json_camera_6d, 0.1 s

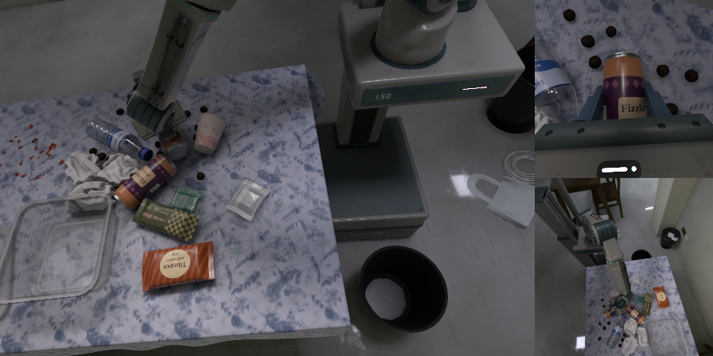R -265 -135 811, -21 -2 98, 86 -48 17, 54. Camera 1397, -11 -49 -87
{"arm": {"position": [-0.265, -0.135, 0.811], "rotation": [-0.462, -0.879, -0.119, 0.862, -0.477, 0.170], "gripper": 0.054}}

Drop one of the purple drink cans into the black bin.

{"arm": {"position": [-0.267, -0.151, 0.782], "rotation": [-0.462, -0.879, -0.119, 0.862, -0.477, 0.170], "gripper": 0.052}}
